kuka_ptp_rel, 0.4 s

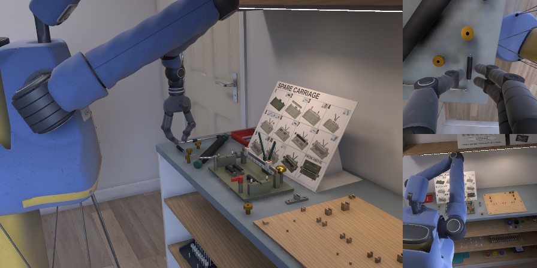R joints 117 -4 -104 118 -63 17 18, 471 229 54, 0 1 -100, -97 -24 0, 16, tips 0 -20 177, 15 18 178, -15 19 178. Torso joints 589. Base. Camera 323 -1454 597, 13 94 -30, 99 -15 -5

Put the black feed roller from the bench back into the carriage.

PTP_REL {A1 -0.08, A2 -0.10, A3 -0.28, A4 0.06, A5 0.24, A6 -0.23, A7 0.08}
GRIP(16.1)
SET_torso({t1 -0.9})
